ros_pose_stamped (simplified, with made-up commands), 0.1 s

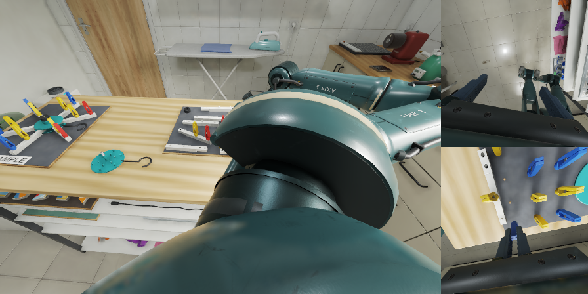R 106 -539 78, 1 0 -100, 37 -93 1, 11. L 292 320 165, 0 0 -100, 0 -100 0, 110. Base. Head -65 45. Camera 64 -74 459, 30 -64 -70, -90 -43 0
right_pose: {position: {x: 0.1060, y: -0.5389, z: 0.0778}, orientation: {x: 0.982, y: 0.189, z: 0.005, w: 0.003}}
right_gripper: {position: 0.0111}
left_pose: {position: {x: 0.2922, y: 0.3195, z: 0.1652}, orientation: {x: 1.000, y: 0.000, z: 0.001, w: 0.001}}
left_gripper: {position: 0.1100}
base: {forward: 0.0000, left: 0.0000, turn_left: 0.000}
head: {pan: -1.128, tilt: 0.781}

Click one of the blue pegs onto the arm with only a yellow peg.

right_pose: {position: {x: 0.1077, y: -0.5193, z: 0.1038}, orientation: {x: 0.982, y: 0.189, z: 0.005, w: 0.002}}
right_gripper: {position: 0.0001}
left_pose: {position: {x: 0.2921, y: 0.3197, z: 0.1651}, orientation: {x: 1.000, y: 0.000, z: 0.001, w: 0.002}}
base: {forward: 0.0000, left: 0.0001, turn_left: 0.000}
